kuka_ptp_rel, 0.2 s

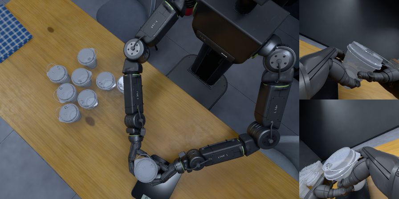R joints 69 9 -86 54 -61 1 -146, 689 124 161, 9 96 -26, 100 -9 0, 71, tips 12 -1 105, 17 84 105, 3 82 106, -11 79 103, -23 79 90. L joints 45 39 -56 80 -3 -8 133, 687 142 139, 45 -85 -29, -90 -42 -14, 64, tips 12 -2 105, 18 -80 105, 3 -77 105, -10 -75 102, -23 -76 91. Torso joints 664. Camera 618 93 1038, -17 -17 -97, -68 73 -1

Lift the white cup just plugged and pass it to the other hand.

R: PTP_REL {A1 -0.01, A2 0.18, A3 0.08, A4 0.15, A5 -0.02, A6 0.07, A7 -0.02}
R: GRIP(69.0)
R: SET_thumb({thumb_x -1.3, thumb_y -11.3, thumb_z -1.0})
R: SET_index({index_x 0.3, index_y 6.9, index_z -0.3})
R: SET_middle({middle_x -1.1, middle_y 1.2, middle_z -0.1})
R: SET_ring({ring_x -0.1, ring_y 2.8, ring_z -0.2})
L: GRIP(49.3)
